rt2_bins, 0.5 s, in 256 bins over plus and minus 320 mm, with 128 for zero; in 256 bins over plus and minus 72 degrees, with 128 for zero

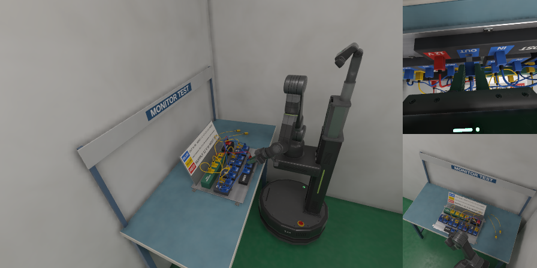R 294 314 69, 76 0 -65, 0 100 0, 17. Base. Camera 39 1271 920, 45 -72 -52, -88 -45 -13

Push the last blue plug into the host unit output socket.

0 128 128 124 128 128 128 255 128 128 128
